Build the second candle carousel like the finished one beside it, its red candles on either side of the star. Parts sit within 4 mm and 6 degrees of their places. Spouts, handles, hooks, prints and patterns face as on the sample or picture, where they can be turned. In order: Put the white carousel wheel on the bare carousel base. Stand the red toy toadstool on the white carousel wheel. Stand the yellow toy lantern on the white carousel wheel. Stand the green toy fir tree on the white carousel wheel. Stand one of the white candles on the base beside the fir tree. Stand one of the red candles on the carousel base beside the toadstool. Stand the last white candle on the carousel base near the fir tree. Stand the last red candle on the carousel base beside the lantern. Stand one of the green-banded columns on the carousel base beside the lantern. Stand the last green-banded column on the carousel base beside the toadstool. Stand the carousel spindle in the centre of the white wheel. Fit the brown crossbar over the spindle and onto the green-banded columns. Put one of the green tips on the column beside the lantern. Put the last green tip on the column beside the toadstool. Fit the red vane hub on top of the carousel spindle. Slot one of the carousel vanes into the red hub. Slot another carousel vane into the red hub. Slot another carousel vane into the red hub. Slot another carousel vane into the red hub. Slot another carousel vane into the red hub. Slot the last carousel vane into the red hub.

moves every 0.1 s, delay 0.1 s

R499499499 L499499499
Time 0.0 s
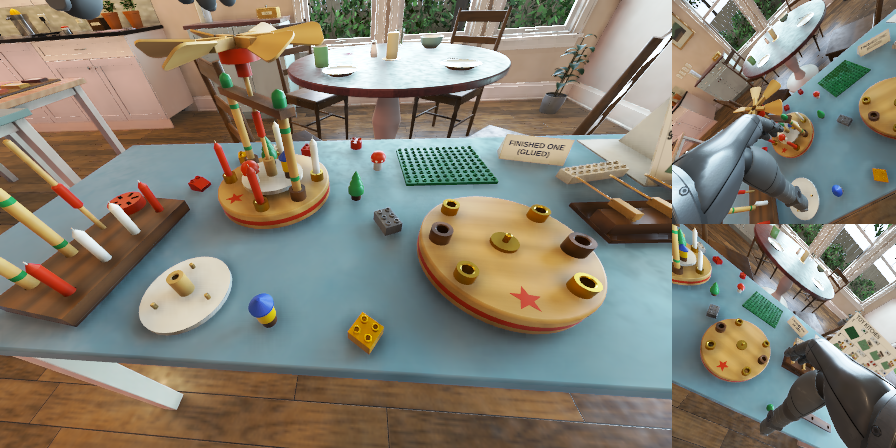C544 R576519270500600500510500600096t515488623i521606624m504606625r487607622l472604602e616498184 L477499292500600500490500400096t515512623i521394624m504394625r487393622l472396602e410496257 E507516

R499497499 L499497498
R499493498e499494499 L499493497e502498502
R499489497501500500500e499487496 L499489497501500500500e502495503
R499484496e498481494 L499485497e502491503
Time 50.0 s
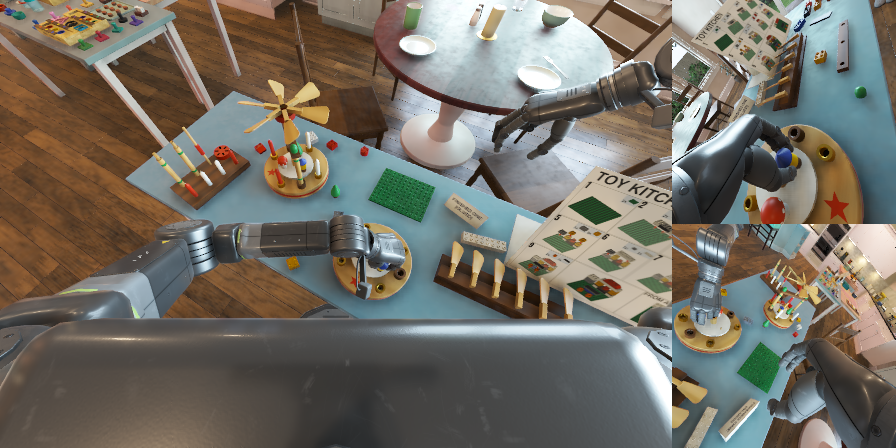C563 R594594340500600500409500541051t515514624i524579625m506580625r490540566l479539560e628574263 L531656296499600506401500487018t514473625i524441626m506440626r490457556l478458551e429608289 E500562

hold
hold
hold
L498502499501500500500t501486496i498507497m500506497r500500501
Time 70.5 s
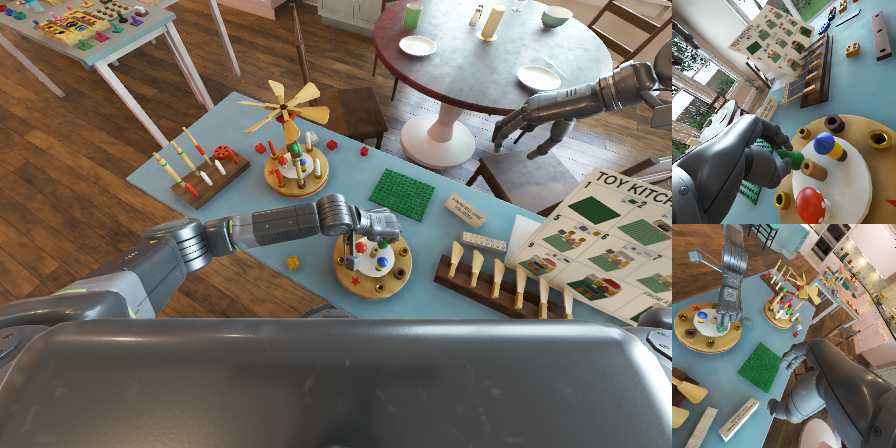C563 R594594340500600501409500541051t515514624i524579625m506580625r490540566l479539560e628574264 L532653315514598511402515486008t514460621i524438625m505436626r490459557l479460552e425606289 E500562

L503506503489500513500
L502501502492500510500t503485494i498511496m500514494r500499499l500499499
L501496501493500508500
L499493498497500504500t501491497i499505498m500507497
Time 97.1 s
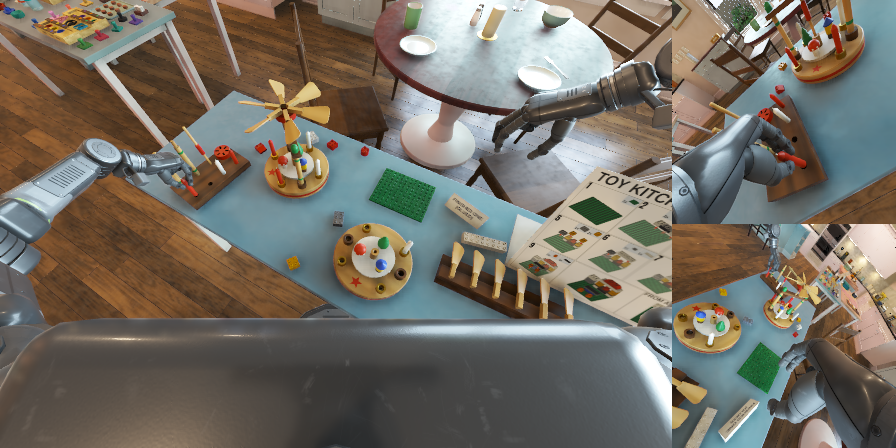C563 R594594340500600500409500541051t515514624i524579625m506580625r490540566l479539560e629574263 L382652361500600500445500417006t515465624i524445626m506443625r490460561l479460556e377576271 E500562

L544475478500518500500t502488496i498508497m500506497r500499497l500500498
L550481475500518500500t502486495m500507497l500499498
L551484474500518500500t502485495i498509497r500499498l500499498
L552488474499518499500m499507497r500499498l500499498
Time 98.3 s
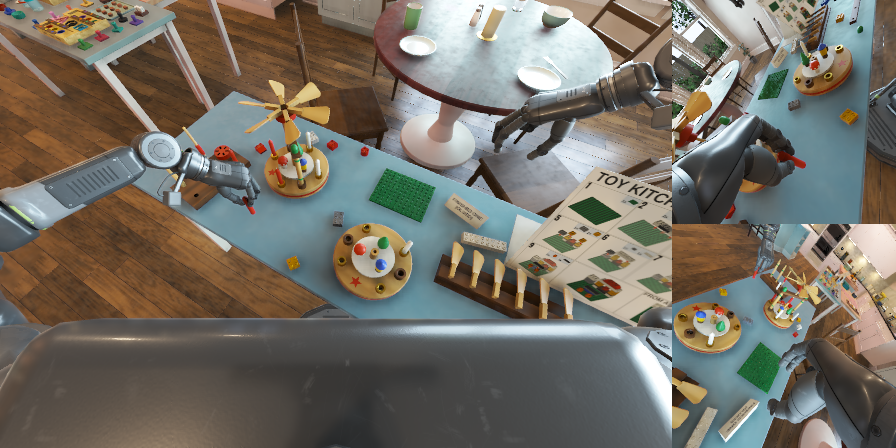C563 R594594340500600500409500541051t515514624i524579625m506580625r490540566l479539560e628574263 L442635332500600501402500478005t515464624i524445626m506443625r490458556l478459551e373571268 E500562

L552499474500518500500e517509524
L552500474500518499500e521512525
L551501474500518499500
L552502475500518500500
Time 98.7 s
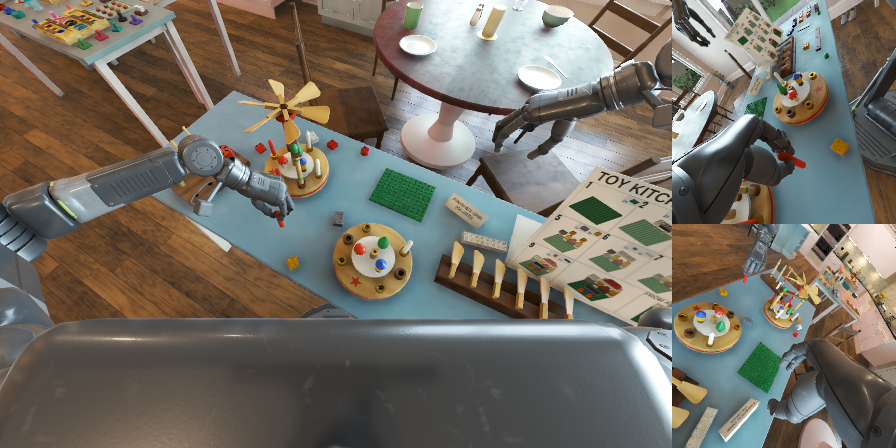C563 R594594340500600500409500541051t515514624i524579625m506580625r490540566l479539560e628574263 L465634321500600500400500505005t515464624i524445626m506443625r490458556l478459551e380575278 E500562

L552504474500518500500
L551506474500518499500t503486495i498509496r500499500
L550509474500518499500
L545512477500516500500
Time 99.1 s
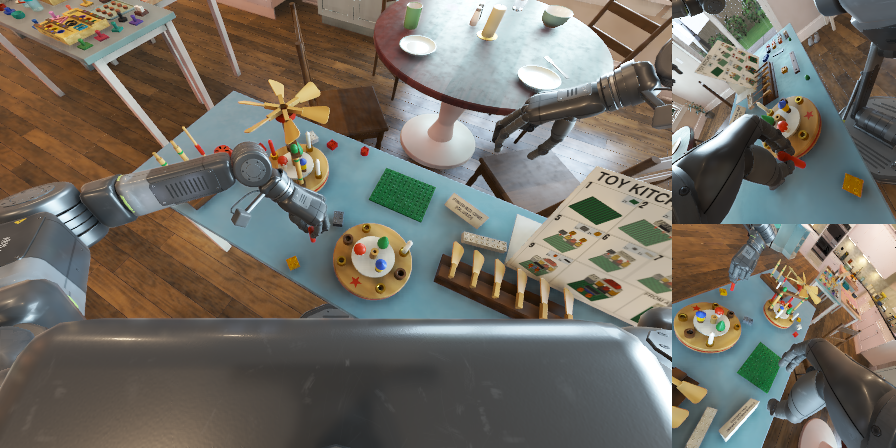C563 R594594340500600500409500541051t515514624i524579625m506580625r490540566l479539560e628574263 L486636311500600500405500531005t515464624i524445626m506443625r490458556l478459551e394582290 E500562

L537516481500514500500
L523517488500510499500e525509509
L510516493500506499500
L501510498
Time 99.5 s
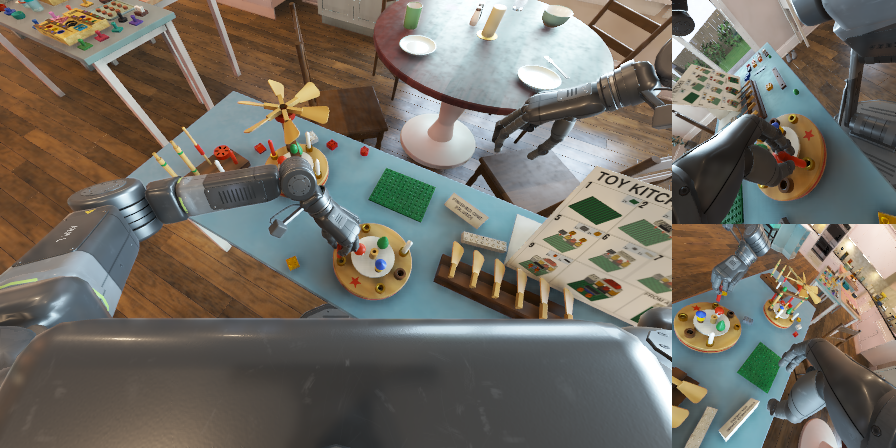C563 R594594340500600500409500541051t515514624i524579625m506580625r490540566l479539560e628574263 L502643303500600500413500550005t515464624i524446625m506444625r490457556l478459551e409588297 E500562

L499505499
L499501500
hold
hold
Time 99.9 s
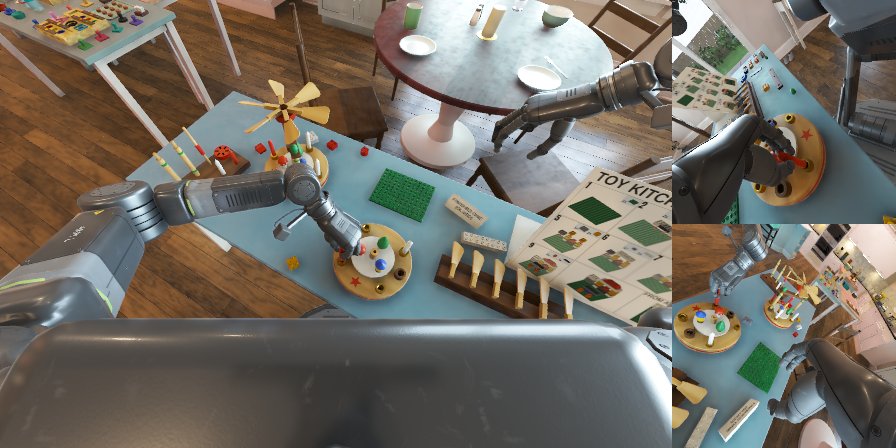C563 R594594340500600500409500541051t515514624i524579625m506580625r490540566l479539560e628574263 L503646303500600500414500551005t515464624i524446625m506444625r490457556l478459551e410589297 E500562

L499500499
hold
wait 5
L498499500
hold
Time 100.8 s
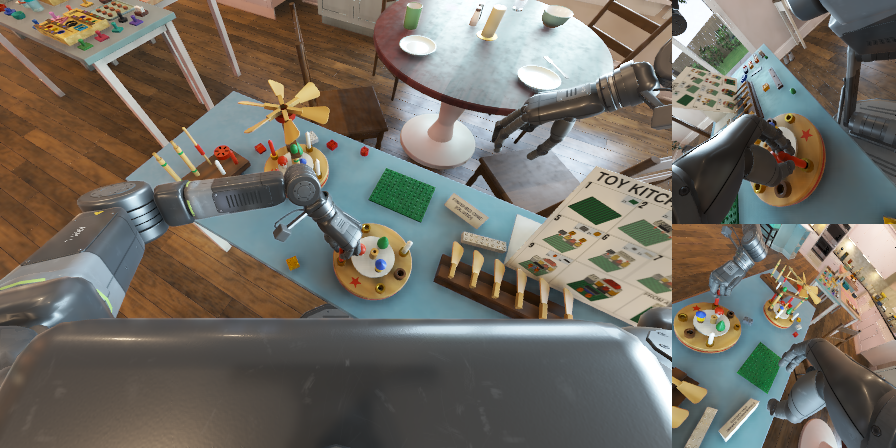C563 R594594340500600500409500541051t515514624i524579625m506580625r490540566l479539560e628574263 L503647303501600500414500551005t515464624i524446625m506444625r490457556l478459551e410589296 E500562

hold
hold
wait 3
L500500498501500499500
L500501498501500498500
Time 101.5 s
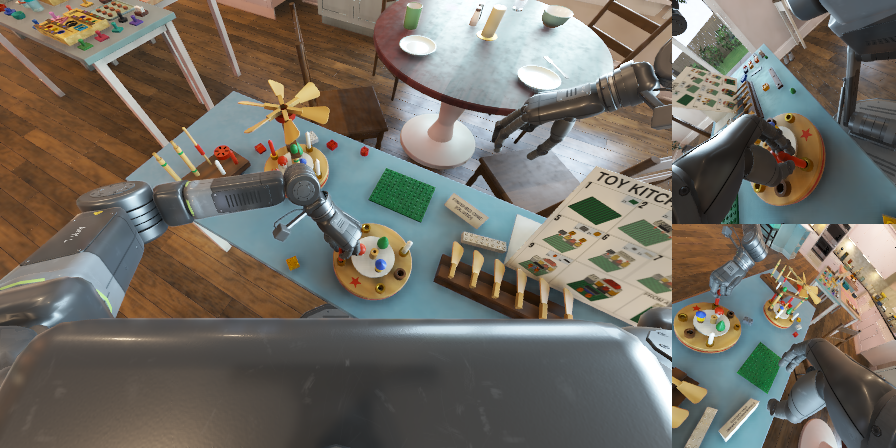C563 R594594340500600500409500541051t515514624i524579625m506580625r490540566l479539560e628574263 L503647303501600500414501551005t515464624i524446625m506444625r490457556l478459551e410589296 E500562

L499502498
L499503499
L499503499
L499503499t504485495i497509496
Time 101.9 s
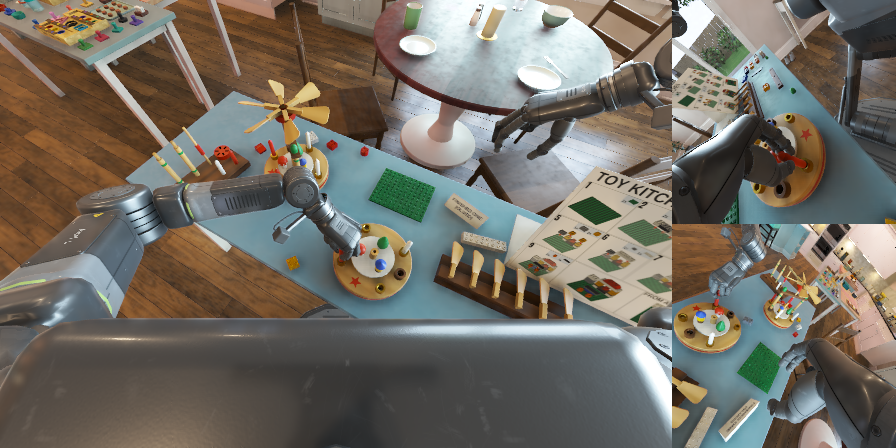C563 R594594340500600500409500541051t515514624i524579625m506580625r490540566l479539560e628574263 L503648302502600501414501551005t515464624i524446625m506444625r490457556l478459551e409590296 E500562

L499503499
L499504499
L498504499
L498504499
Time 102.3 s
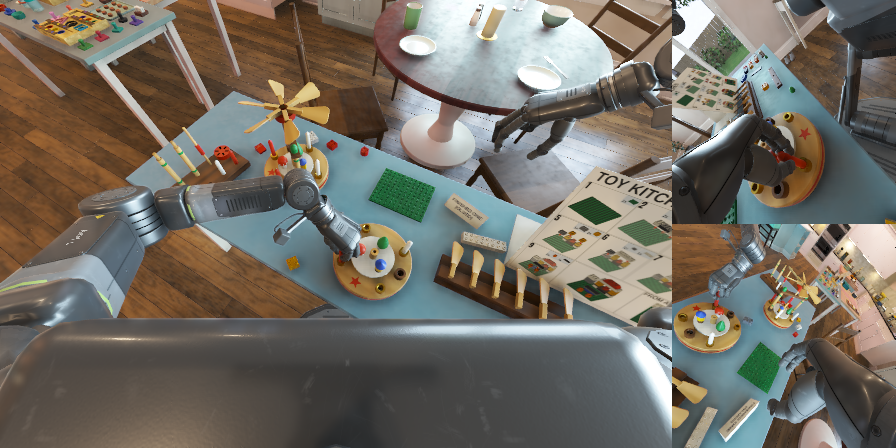C563 R594594340500600500409500541051t515514624i524579625m506580625r490540566l479539560e628574263 L503650302502600501414502551005t516464624i524445625m506444625r490457556l478459551e410591295 E500562

L498504500
L499504500
L499503499
Lt501485495
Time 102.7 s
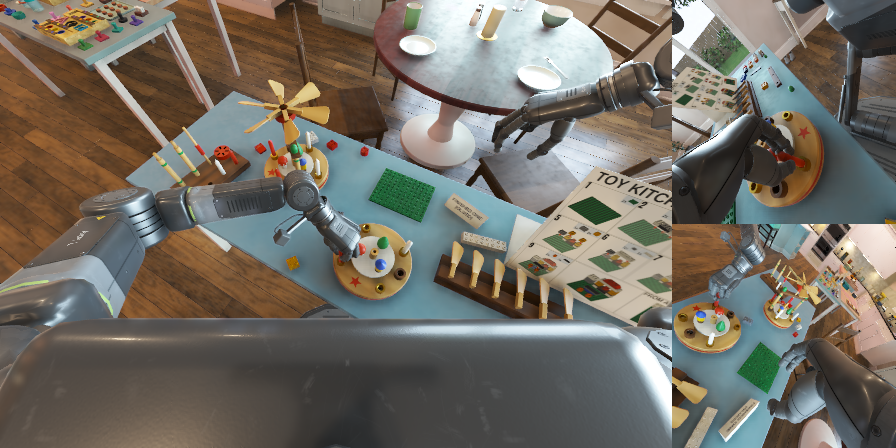C563 R594594340500600500409500541051t515514624i524579625m506580625r490540566l479539560e628574263 L503651303502600501414502551005t516464624i524445625m506444625r490457556l478459551e410591295 E500562

hold
hold
L498504499
L498506499
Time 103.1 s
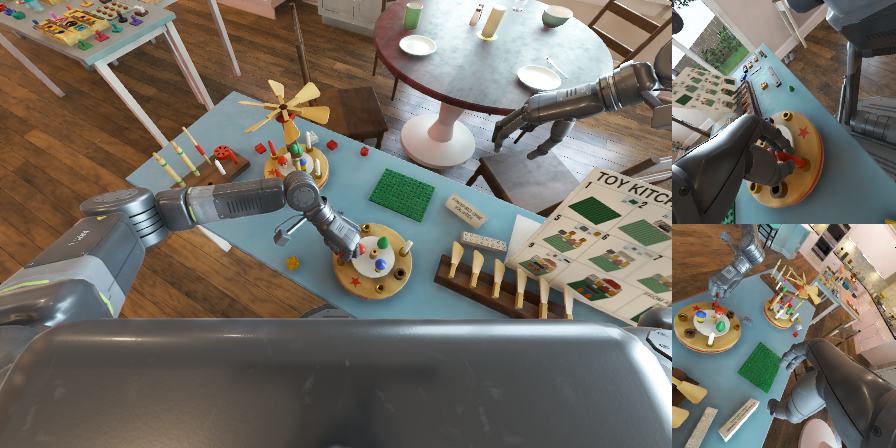C563 R594594340500600500409500541051t515514624i524579625m506580625r490540566l479539560e628574263 L503651302502600501414502551005t516464624i524445625m506444625r490457556l478459551e410591295 E500562

L498507499
L498507499
hold
L498505499
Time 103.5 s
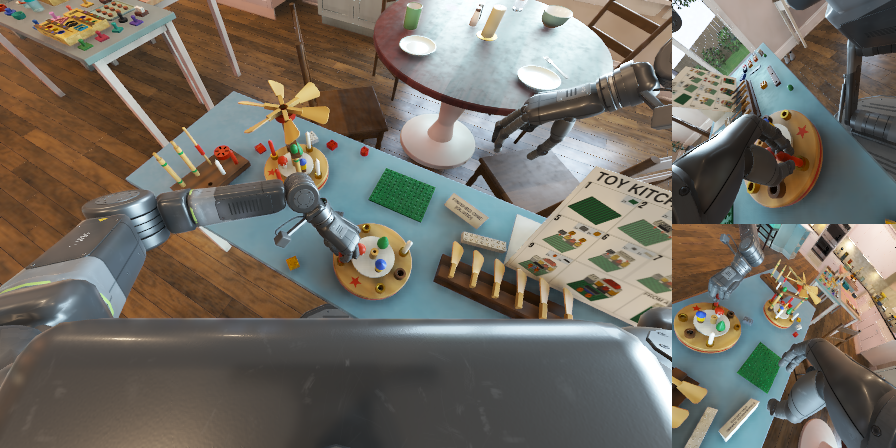C563 R594594340500600500409500541051t515514624i524579625m506580625r490540566l479539560e628574263 L503652303503600501414502551005t516464624i523445625m506444625r490457556l478459551e410592294 E500562

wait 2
L498502499t501493498i499505499m500503499
L499500499t500501500i500501500m500501500
L499500499i500499500m500499500
Lt500501500i500499500m500498500
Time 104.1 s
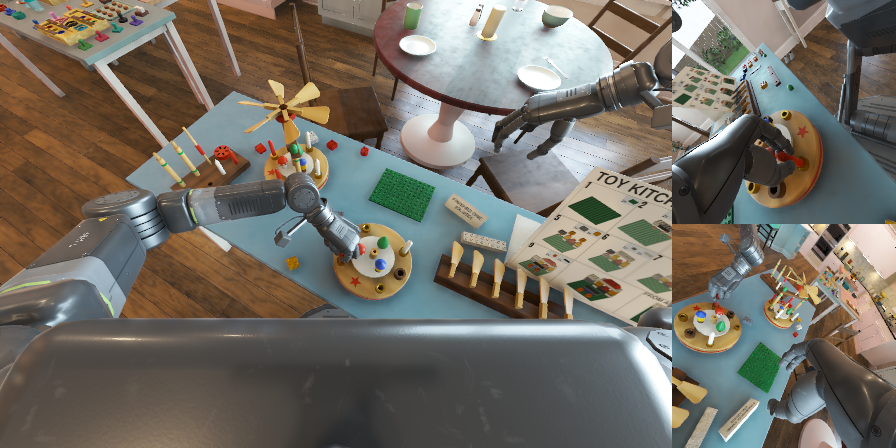C563 R594594340500600500409500541051t515514624i524579625m506580625r490540566l479539560e628574263 L503652303502600501414502551007t516465624i524445626m506444625r490457556l478459551e410592295 E500562

Lt500501500i500498500m500497500
Lt500502500i500497500m500497500
Lt500508500i500489499m500490500r500501502l500501501
Lt500509500i500488499m500490500r500502506l501502505
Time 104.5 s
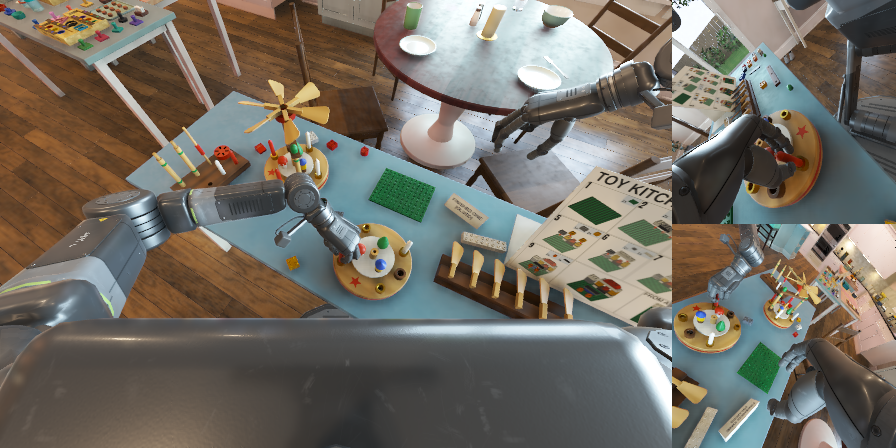C563 R594594340500600500409500541051t515514624i524579625m506580625r490540566l479539560e628574263 L503653302502600501414501551013t516468624i524441626m506440625r490457556l478459551e410592294 E500562

Lt500506500i500491500r500501505
Ll500501503
L499497499r500500502l500500502
L499487499r500500502
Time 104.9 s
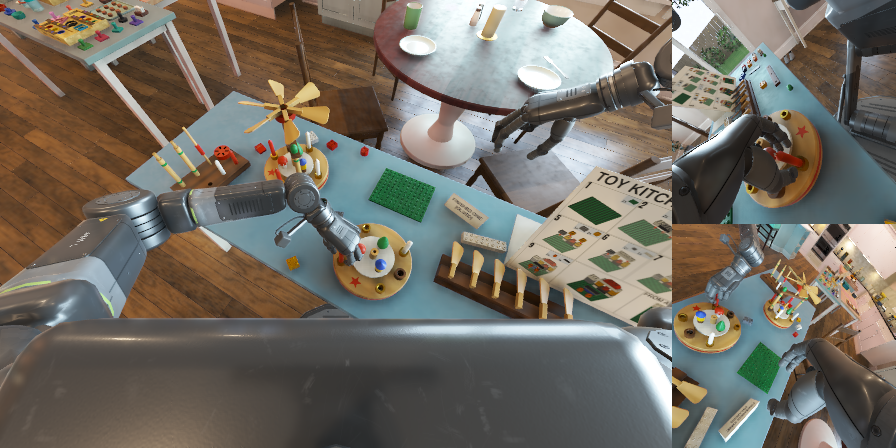C563 R594594340500600500409500541051t515514624i524579625m506580625r490540566l479539560e628574263 L503653302502600501414501551030t516475624i524430625m506431625r490459562l478461556e410592294 E500562

L499476500r500500502l501500502
L496469501500497500500i500501500r500500502
L490468502500493500500l500500502
L475473505500486500500
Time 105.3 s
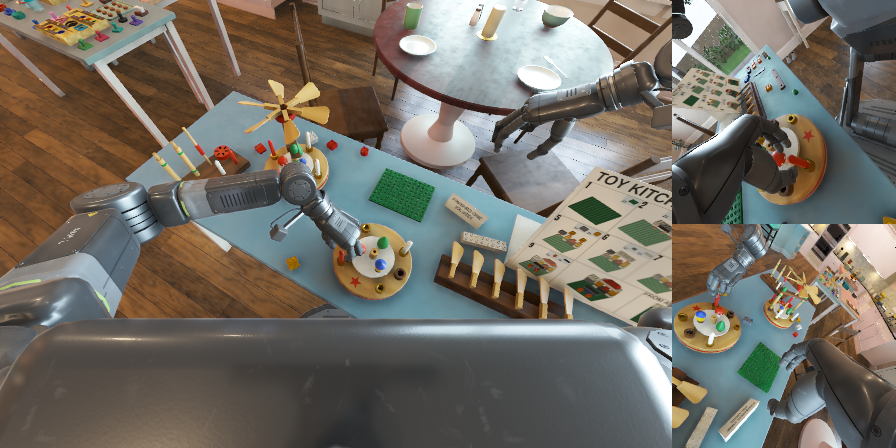C563 R594594340500600500409500541051t515514624i524579625m506580625r490540566l479539560e628574263 L502643303502600501413501549030t515475624i524431625m506431625r490459564l479461558e408589295 E500562

L460478509500479500500r500501501l500500501
L449484513500475500500
L447488515500474500500r500501501e452479467
L446491517500473500500
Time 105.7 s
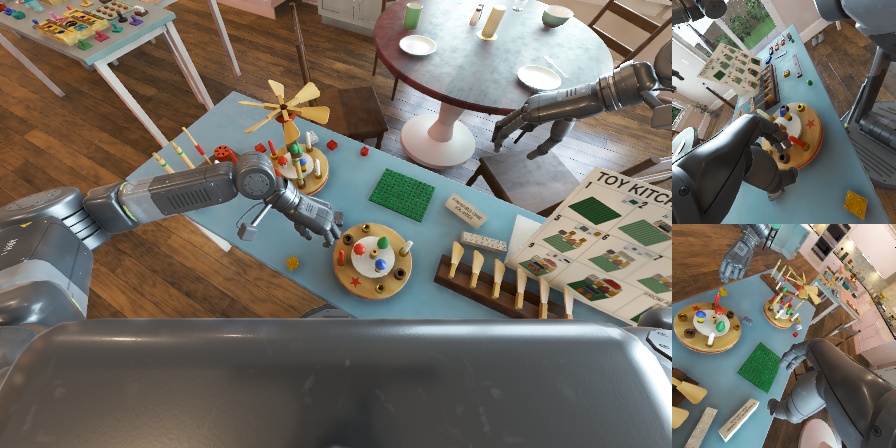C563 R594594340500600500409500541051t515514624i524579625m506580625r490540566l479539560e628574263 L485635307502600502402501520030t515475624i524431625m506431625r490460566l478461559e392583288 E500562

L447493519500474500500
L447494522500474500500
L449496524499474500500
L449497528500474500500
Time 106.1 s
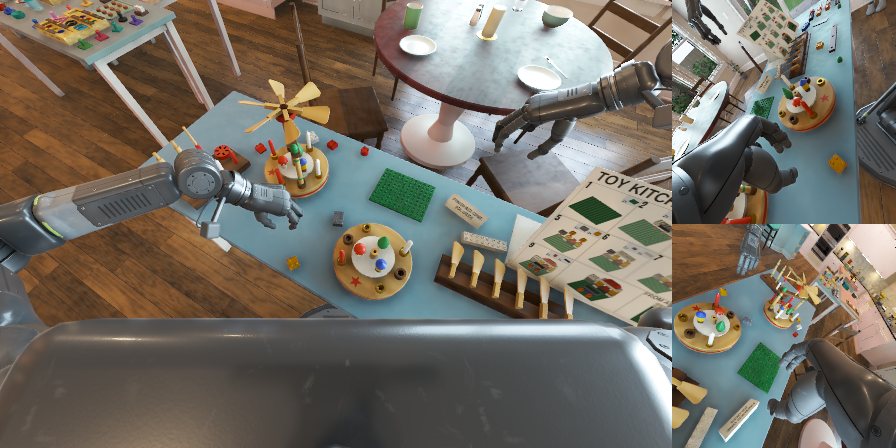C563 R594594340500600500409500541051t515514624i524579625m506580625r490540566l479539560e628574263 L464632316501600502402502482030t515475624i524431625m506431625r490460566l478461560e376574272 E500562

L450498530500474500500
L452499532500474500500
L454500534500474500500
L457501536500474501500
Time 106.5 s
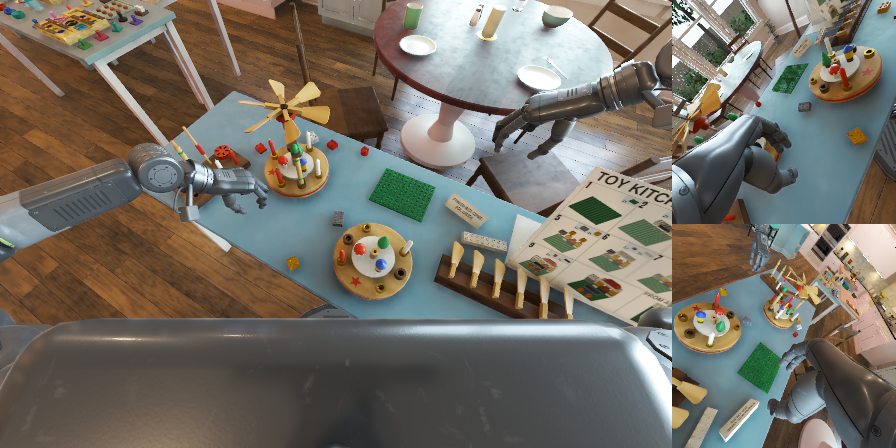C563 R594594340500600500409500541051t515514624i524579625m506580625r490540566l479539560e628574263 L443631328501600501415502447030t515475624i524431625m506431625r490460566l478461560e370568262 E500562

L458502538500474501500
L460502541500473500500e501497505
L462503542500473500500e504501510
L464504543500474500500
